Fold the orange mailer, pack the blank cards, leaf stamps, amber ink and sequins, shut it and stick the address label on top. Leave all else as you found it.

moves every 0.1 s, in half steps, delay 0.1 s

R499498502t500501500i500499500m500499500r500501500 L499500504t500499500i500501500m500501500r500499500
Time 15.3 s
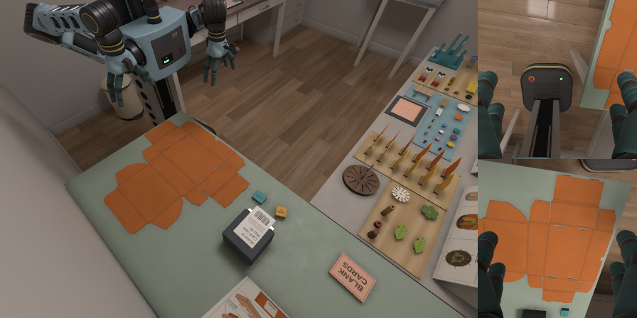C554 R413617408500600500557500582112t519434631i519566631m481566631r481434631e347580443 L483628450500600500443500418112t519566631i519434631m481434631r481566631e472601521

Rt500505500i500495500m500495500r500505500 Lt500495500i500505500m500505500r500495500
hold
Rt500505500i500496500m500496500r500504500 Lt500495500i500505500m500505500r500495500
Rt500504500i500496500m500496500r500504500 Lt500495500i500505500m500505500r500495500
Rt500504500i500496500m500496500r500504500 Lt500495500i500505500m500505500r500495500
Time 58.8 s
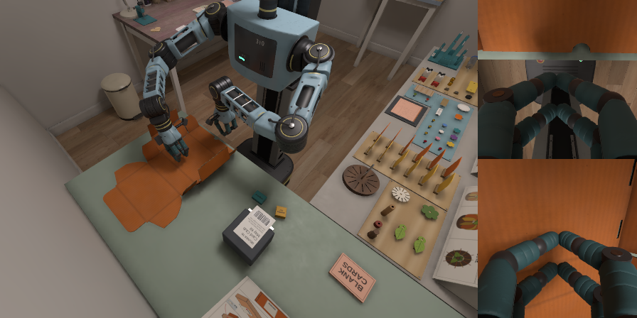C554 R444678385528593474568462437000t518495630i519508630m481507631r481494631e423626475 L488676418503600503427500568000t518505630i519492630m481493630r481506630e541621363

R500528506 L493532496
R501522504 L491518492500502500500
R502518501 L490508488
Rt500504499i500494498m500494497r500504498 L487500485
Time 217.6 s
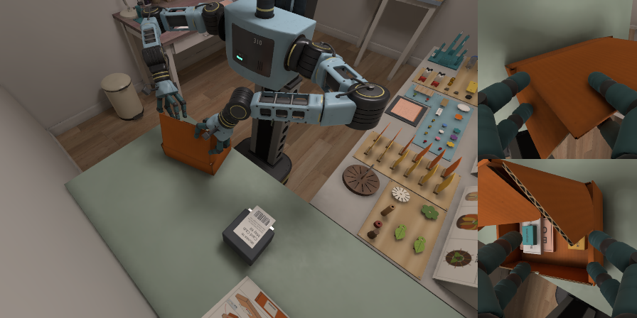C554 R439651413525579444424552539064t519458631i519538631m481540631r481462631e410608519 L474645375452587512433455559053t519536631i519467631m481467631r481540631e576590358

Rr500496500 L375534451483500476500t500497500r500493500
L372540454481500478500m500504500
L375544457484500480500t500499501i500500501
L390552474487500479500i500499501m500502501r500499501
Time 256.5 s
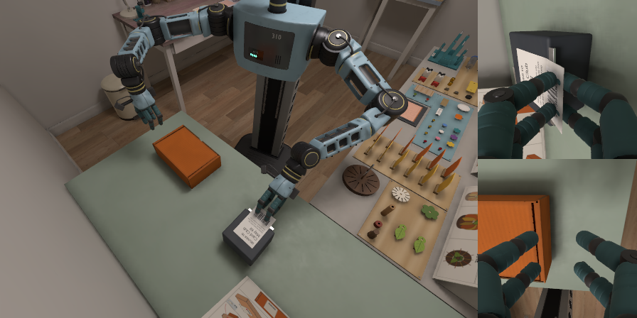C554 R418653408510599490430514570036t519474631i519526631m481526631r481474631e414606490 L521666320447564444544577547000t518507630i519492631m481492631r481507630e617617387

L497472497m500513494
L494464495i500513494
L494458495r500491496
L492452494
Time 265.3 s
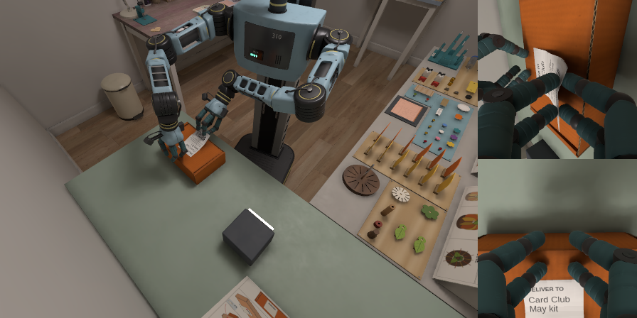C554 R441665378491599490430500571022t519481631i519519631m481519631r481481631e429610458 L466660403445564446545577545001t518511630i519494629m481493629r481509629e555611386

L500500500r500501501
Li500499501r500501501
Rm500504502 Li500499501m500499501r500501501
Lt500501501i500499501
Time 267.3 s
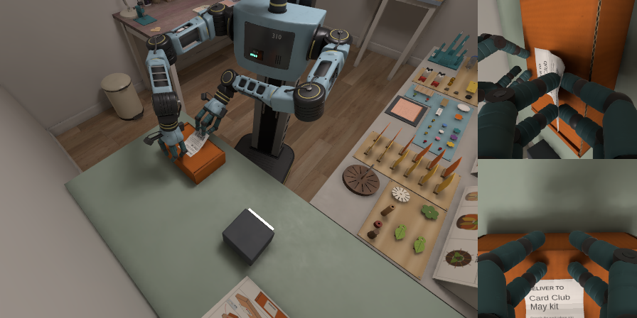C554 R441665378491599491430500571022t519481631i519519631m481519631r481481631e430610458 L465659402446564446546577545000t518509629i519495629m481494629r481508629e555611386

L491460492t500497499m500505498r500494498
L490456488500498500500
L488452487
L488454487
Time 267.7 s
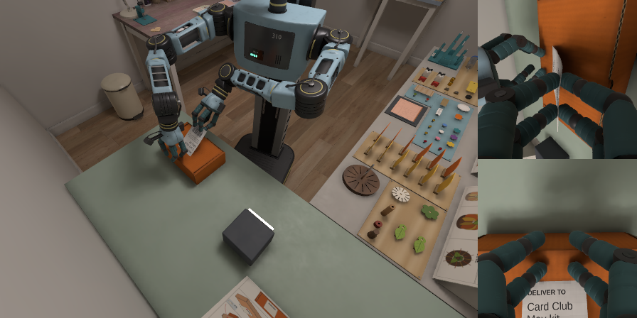C554 R441665378491599491430500571022t519481631i519519631m481519631r481481631e430610458 L464652401446564446546577545000t518509629i519495629m481494629r481507629e555607386

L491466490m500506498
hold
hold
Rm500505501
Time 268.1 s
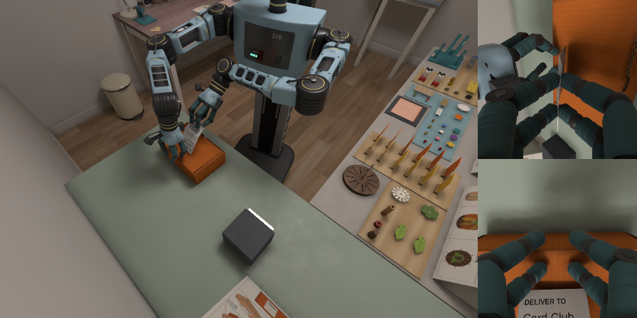C554 R441665378491599491430500571022t519481631i519519631m481519631r481481631e430610458 L462647399446564446546576546000t518509629i519495629m481494630r481507629e554604386

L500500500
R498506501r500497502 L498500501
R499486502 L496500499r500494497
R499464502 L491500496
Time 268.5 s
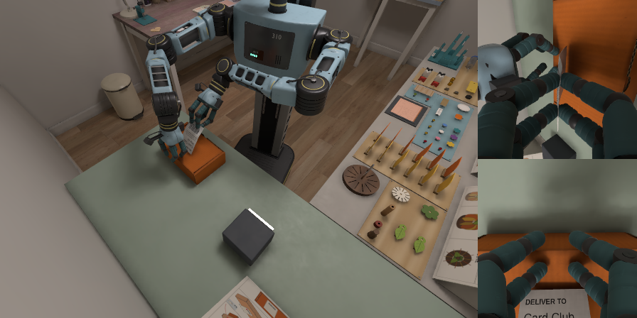C554 R441665378491599491429500571022t519481631i519519631m481520631r481481631e429610458 L462647399446564446546577545000t518509629i519495629m481494630r481507630e554604386

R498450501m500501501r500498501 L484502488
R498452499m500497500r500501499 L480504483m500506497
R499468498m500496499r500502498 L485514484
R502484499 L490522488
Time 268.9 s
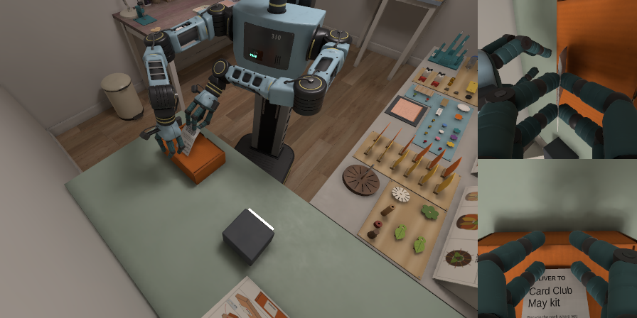C554 R440658378490599490430500571022t519481631i519519631m481522632r481479632e429607458 L459648397446564446546576545000t518509629i519495629m481494629r481507629e553604386

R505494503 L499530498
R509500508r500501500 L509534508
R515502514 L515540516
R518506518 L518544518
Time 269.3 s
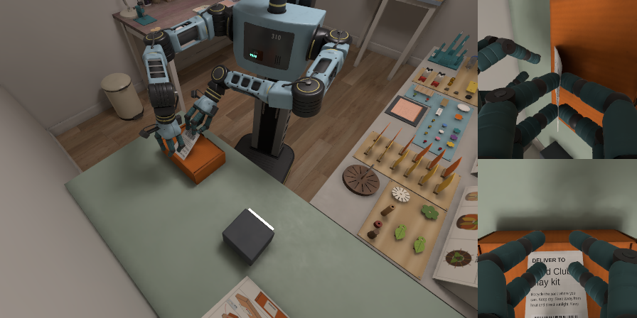C554 R441657378490599490429500571022t519481631i519519631m481519631r481481631e429606458 L458653397446564446546576546000t518509629i519495629m481495629r481507629e553606387

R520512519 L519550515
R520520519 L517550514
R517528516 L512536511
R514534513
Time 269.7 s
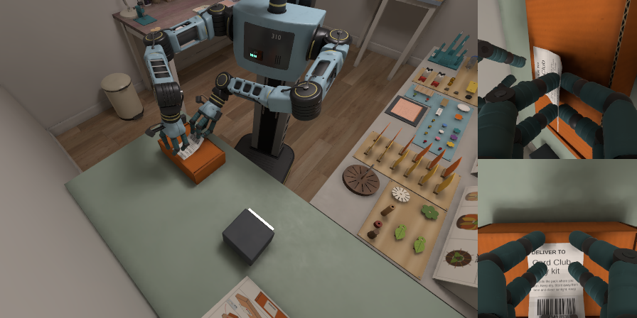C554 R444659381490599490429500571022t519481631i519519631m481519631r481481631e427607460 L461662399446564446545577545000t518509629i519495629m481495629r481507629e553610387

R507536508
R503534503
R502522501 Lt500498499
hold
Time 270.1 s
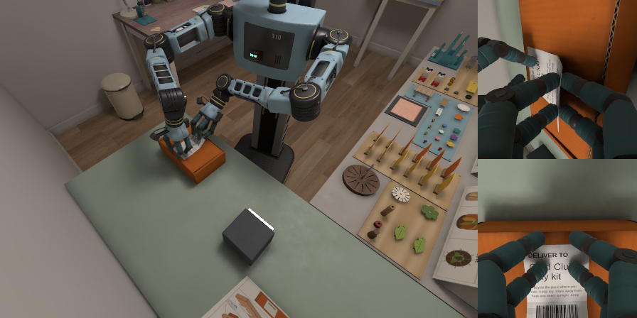C554 R445665382490599490430500571022t519481631i519519631m481519631r481482631e427610461 L461663400446564446546577545000t518509629i519495629m481495629r481507629e553611387

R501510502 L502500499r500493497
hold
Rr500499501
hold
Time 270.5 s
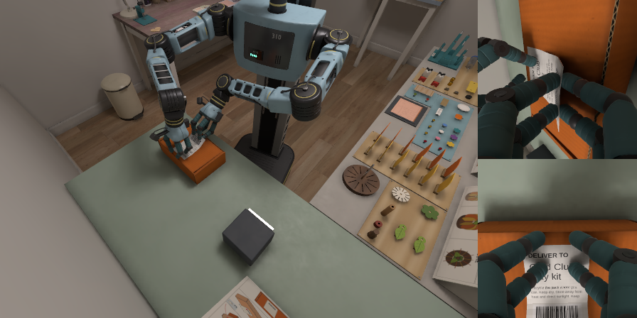C554 R445665382491599490430500571022t519481631i519519631m481519631r481482631e427610461 L462663400446564446546577545000t518509629i519496629m481495629r481507629e553611387

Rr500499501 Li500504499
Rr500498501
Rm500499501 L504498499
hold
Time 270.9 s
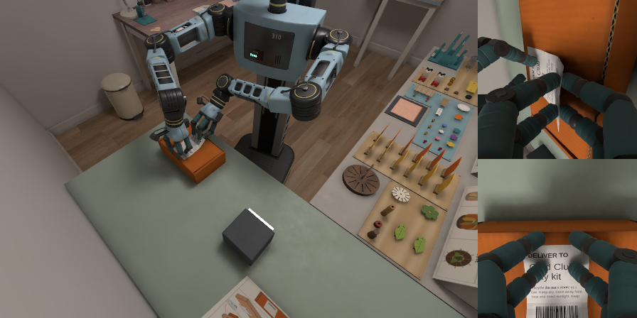C554 R445665382491599490430501571022t519481631i519519631m481519631r481481631e427610461 L462663400446564446546577545000t518509629i519496629m481495629r481507629e553611387

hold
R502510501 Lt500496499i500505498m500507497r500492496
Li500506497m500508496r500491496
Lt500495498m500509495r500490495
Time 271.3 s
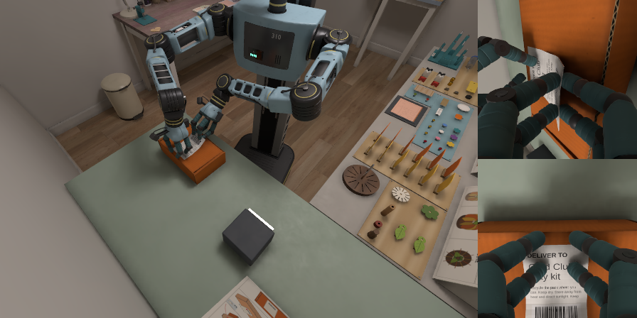C554 R445665382491599490430500571022t519481631i519519631m481519631r481481631e427610461 L462663400446564446546577545000t518509630i519496629m481495629r481507629e553611387

Lt500498499i500503498m500504498r500495498
Lt500501500i500500501m500500501r500501500
Rr500499501 Lt500503500i500498500m500498500r500502500
Rm500501501 Lt500505500i500496500m500496500r500504500
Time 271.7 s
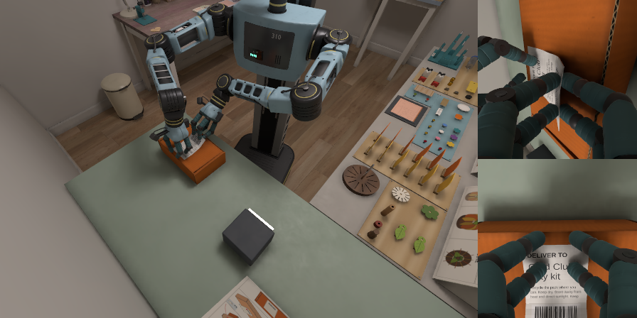C554 R445665382490599490430500571022t519481631i519519631m481518631r481481631e427610461 L462663400446564446546577545000t519510630i519495630m481494630r481508630e553611387

Lt500509500i500488500m500489500r500509500
Lt500510501i500488501m500489501r500511501
Lt500510501i500490501m500491501r500511501
Lt500507501m500495501r500509501
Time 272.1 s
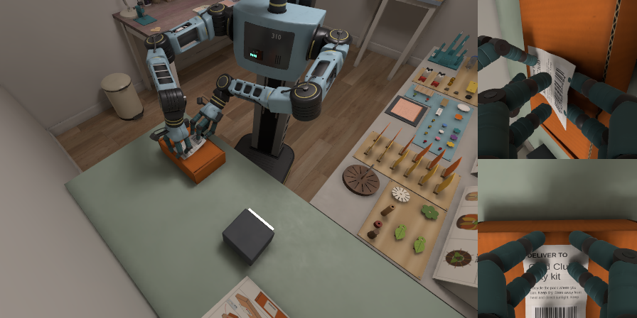C554 R445665382491599490430500571022t519481631i519519631m481519631r481481631e427610460 L462663399446564446545577545018t518519630i519485630m481485630r481516630e553611387

L503498503t500505501r500507501
Rm500501501 L503496503t500498499i500505499m500505499r500496499
Rr500499502 Lt500489497i500515495m500515495r500484495e504506499
L503496503t500481493i500525488m500525488r500472488
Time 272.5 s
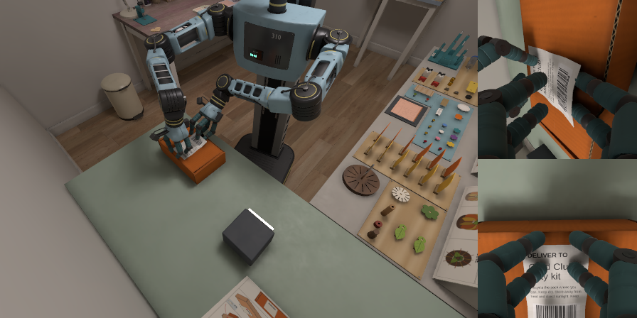C554 R445665382491599490430500571022t519481631i519519631m481519631r481481631e427610460 L462663399446564446545577545022t518522631i519484630m481484630r481520630e553611387

Rm500501501 Lt500482493i500524487m500524487r500474487
Rr500498501 Lt500494498i500509495m500509495r500490495
Lt500498501i500503500m500506499r500494499
Lt500502502i500500502m500502501r500498501
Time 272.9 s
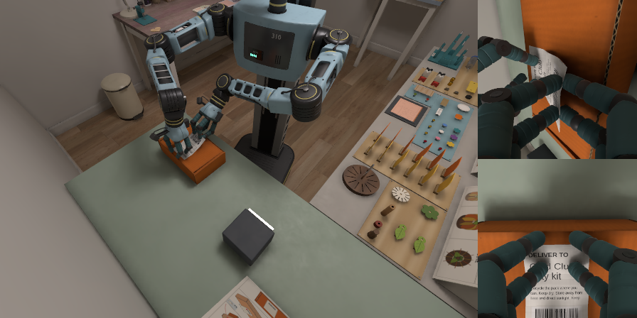C554 R445665382491599490430500571022t519481631i519519631m481519631r481482631e427610461 L462662399446564446545577545000t518510627i519497625m481495626r481508627e553612387

Lt500503502i500497502m500499501r500501501
Lt500504502i500496502m500498501r500503501
Rr500497501 Lt500504501i500494502m500497501r500504501
Lt500504501i500494503m500495502
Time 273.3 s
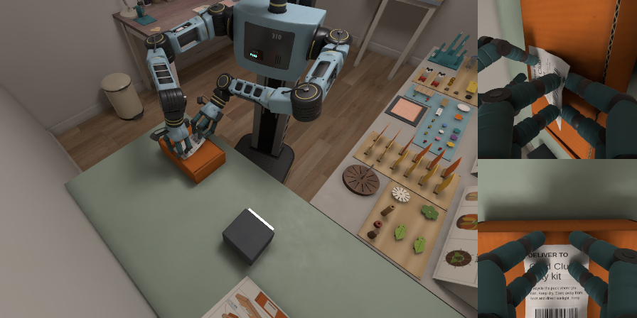C554 R445665382491599490430500571022t519481631i519519631m481519631r481482631e427610461 L462662400446564446546577545003t518513629i519494627m481494628r481510629e553612387

L501500502i500495502m500495502r500503501
Lt500502501i500496502m500495502r500503501
hold
Li500498501
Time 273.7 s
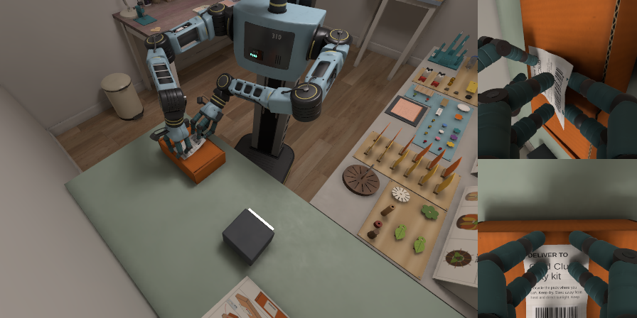C554 R445665382491599490430500571022t519481631i519519631m481519631r481482631e427610461 L462662400446564446546577545012t518516630i519489630m481489630r481514630e553612387

Lt500501500
Rr500497500 Lm500499500
Li500499500r500501500
L503500503m500499500
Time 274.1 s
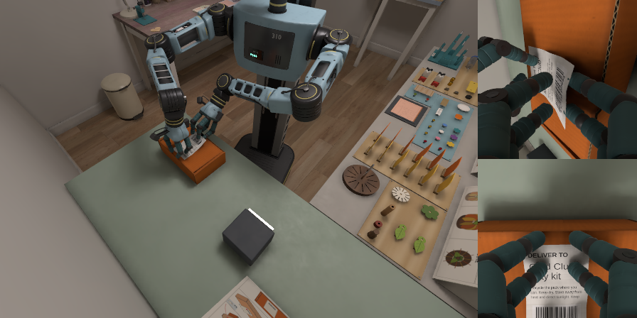C554 R445665382491599490429500571022t519481631i519519631m481519631r481481631e427610461 L462662400446564446546577545014t518517631i519488630m481488630r481515630e553612387

Rm500501500r500497501 L507500508
L512500511t500501500i500499500
R502500501500500500500m500501501 L502498499
R501498502 L499498498
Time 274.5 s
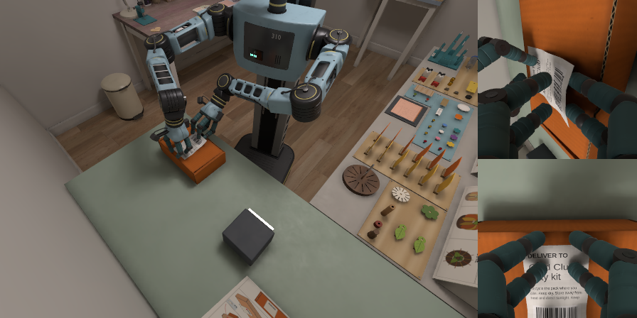C554 R445665382491599491429500571022t519481631i519519631m481519630r481481630e427610460 L462663400446564446545577545015t518517631i519487630m481487630r481515631e553612387

hold
hold
hold
hold
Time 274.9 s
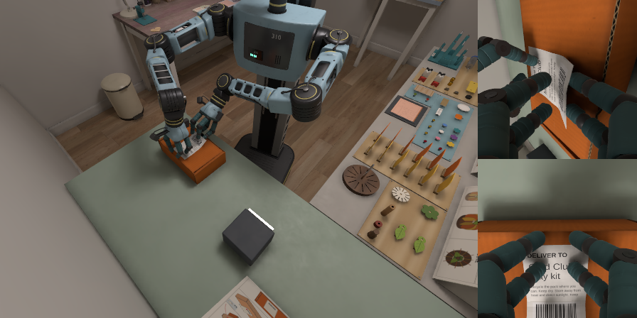C554 R445665382491599491429500571022t519481631i519519631m481519631r481480631e427610461 L462662400446564446546577545016t518518631i519486631m481487630r481516630e553612387

Rm500501500r500499501 Lt500501501i500495501m500494501r500504501
hold
Lr500504501
R502504499r500501500 L503498503r500503500
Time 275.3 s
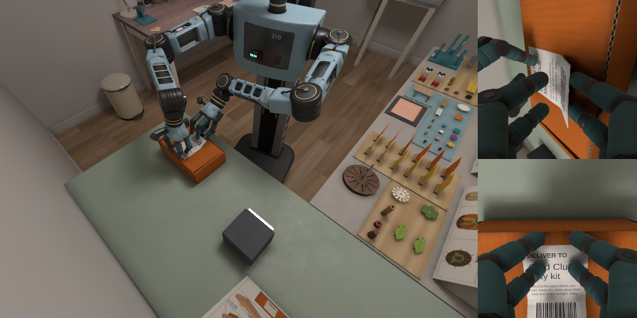C554 R445665382491599491429500571022t519481631i519519631m481519631r481479632e427610461 L462662400446564446546577545020t518519631i519483631m481483631r481519631e553612387

R501510498499500502500 L506500505
R501512498 L514498511i500499500
R499512498m500499500 L523498520
L535494534
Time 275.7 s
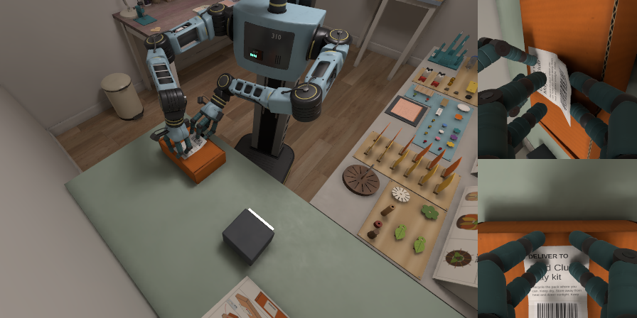C554 R445665382491599490429500571022t519481631i519519631m481520631r481481631e427610460 L462662400446564446545577545022t518519632i519482631m481481631r481521632e553612387

L546488545500500500500r500499499
Rr500498501 L543486541
L526490526
Rm500502501r500497501 Lr500499500
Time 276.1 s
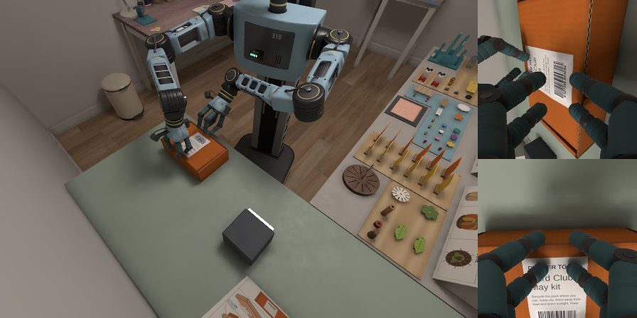C554 R445665382490599490429500571022t519481631i519519631m481517630r481482630e428610460 L469661407445564446545577545022t518519632i519481631m481481631r481520631e555611386

Rm500503501
hold
Rr500496502
R500504500m500504502 L519492492
R500492500 L546480478
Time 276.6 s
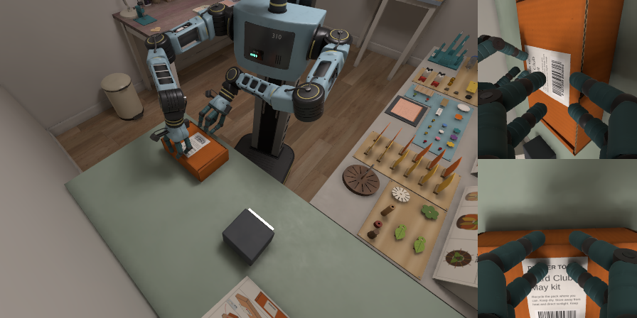C554 R445665382491599490429500571022t519481631i519519631m481517630r481482630e428610460 L470661408446564446545577545022t518519632i519481631m481481631r481519631e555611386

R517486516503498497500m500505502 L570468467
R543484540511496488500 L581464462
R551500547515496487500m500500499r500501500 L585462463e592480471
R535524534m500498499r500502499 L585462465e597480476
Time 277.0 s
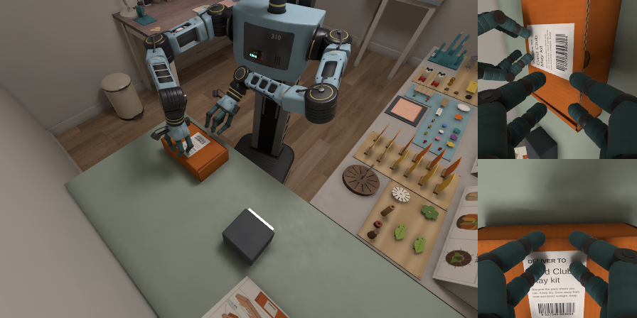C554 R448664384493599493429500570022t519481631i519519631m481521632r481479632e427610461 L479656403445564446545577545022t518519632i519481631m481481631r481519631e565608382

R517532514 L567470472
R505524503 L539484482
R501506502
R501488504m500498500
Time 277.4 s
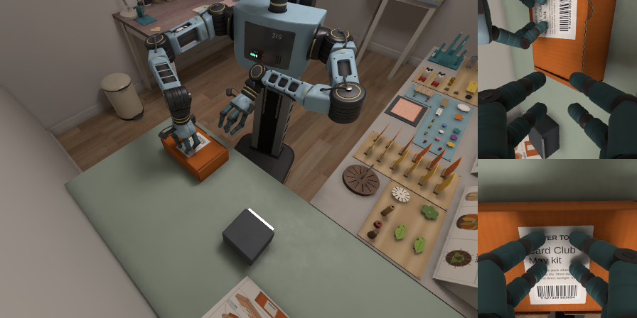C554 R452666388497600497428500569022t519481631i519519631m481520631r481481631e427611461 L491651397445564446545577545022t518519632i519481631m481481631r481519631e579605378

R516480520
R543480546
R551500554
R536526537
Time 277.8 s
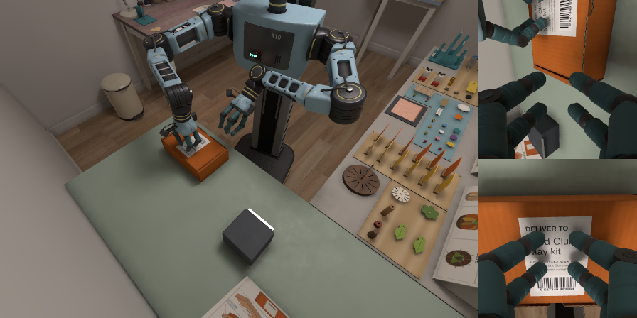C554 R454664391497600497428499569022t519481631i519519631m481519631r481481631e426610463 L491651397446564446545577545022t518519632i519481631m481481631r481519631e579605378

R515534514
R502524501
R501506502
R501488502m500500501
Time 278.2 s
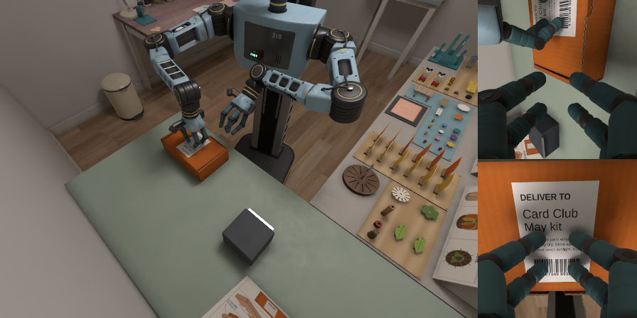C554 R459666395497600497428500569022t519481631i519519631m481519631r481481630e425612465 L491651397446564446545577545022t518519632i519481631m481481631r481519631e579605378

R507480510
R519478522
R524498526
R518524518
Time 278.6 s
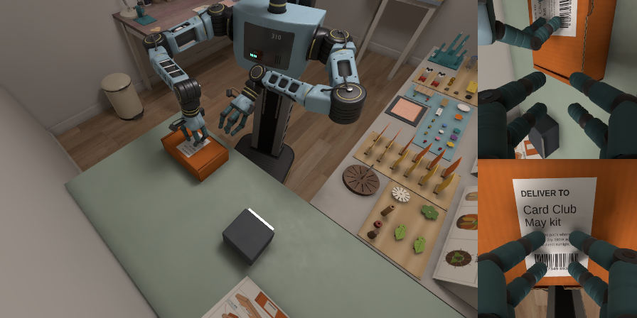C554 R460664397497600497428499569022t519481631i519519631m481519631r481481631e424611465 L491651397446564446545577545022t518519632i519481631m481481631r481519631e579605378

R506534507
R502524499
R500518500
hold
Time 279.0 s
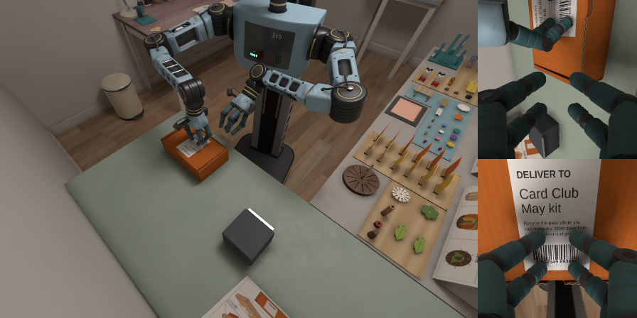C554 R462666399497600497428500569022t519481631i519519631m481519631r481481631e424612466 L491651397446564446545577545022t518519632i519481631m481481631r481519631e579605378

Rm500499500
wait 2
Rr500499501
hold
L499500498
hold
R501518502500500500500
Rt500499501m500498501 L499500498
Rr500498502
hold
Rt500498500
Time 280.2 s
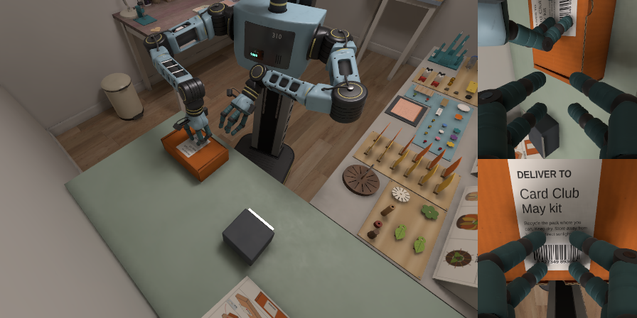C554 R462666399497600497428500569022t519482631i519519631m481520631r481482631e424612466 L491651397446564446545577545022t518519632i519481631m481481631r481519631e579605378

R501502502
R499476502
R486454515498500499500m500498500
R464438533496500495500t500501500m500499500r500499500
R441440555496500493500m500501500r500501499
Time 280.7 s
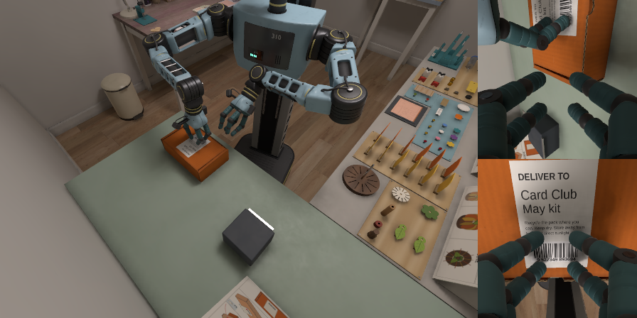C554 R461663399498600497428500569023t519480631i519519631m481518632r481480632e424611466 L491651396446564446545577545022t518519632i519481631m481481631r481519631e579605378

R424446568495500491500
R417452572495500491500
R415452573495500489500
R416452575495500489500
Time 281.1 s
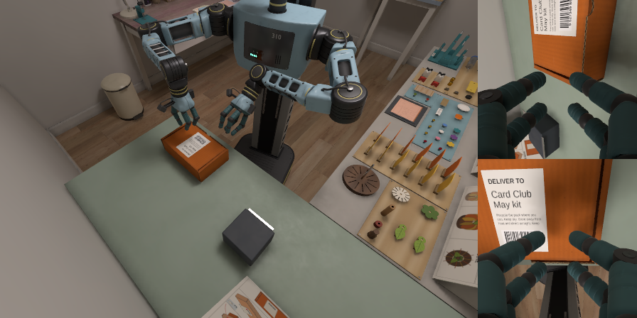C554 R449653409503600494428506569022t519481631i519519631m481519632r481481631e416607482 L491651397445564446545577545022t518519632i519481631m481481631r481519631e579605378

R416452575495500489500
R434464559
R462480534499500496500
R487492512
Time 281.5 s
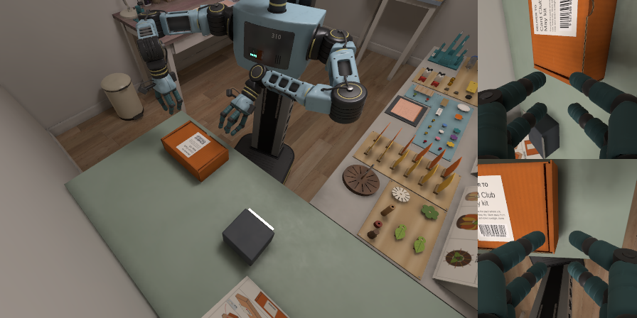C554 R435645422509599490429514569022t519481631i519519631m481519632r481481631e413604501 L491651397446564446545577545022t518519632i519481631m481481631r481519631e579605378

hold
hold
hold
hold
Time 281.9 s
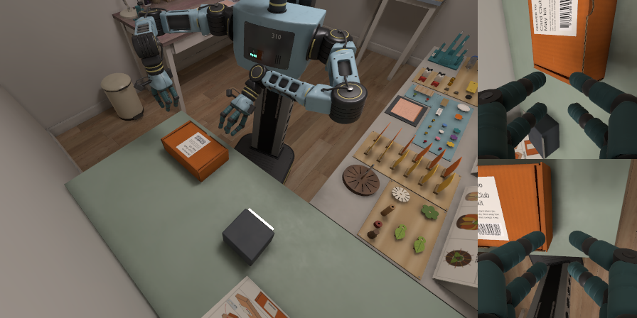C554 R433644423510599490429514569022t519481631i519519631m481519632r481481631e413604502 L491651397446564446545577545022t518519632i519481631m481481631r481519631e579605378

hold
hold
hold
hold
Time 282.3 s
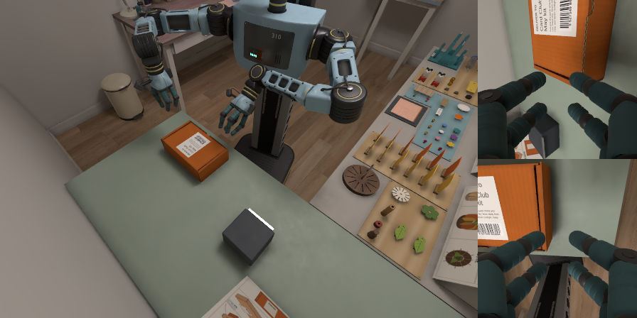C554 R433644423509599490429514569022t519481631i519519631m481519632r481481631e413604502 L491651397446564446545577545022t518519632i519481631m481481631r481519631e579605378

hold
hold
hold
hold
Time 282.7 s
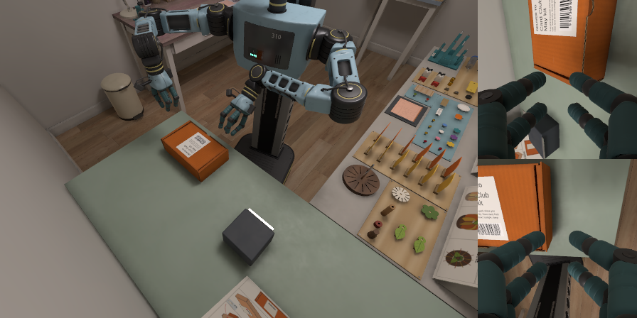C554 R433644423509599490429514569022t519481631i519519631m481519632r481481631e413604502 L491651397446564446545577545022t518519632i519481631m481481631r481519631e579605378

done
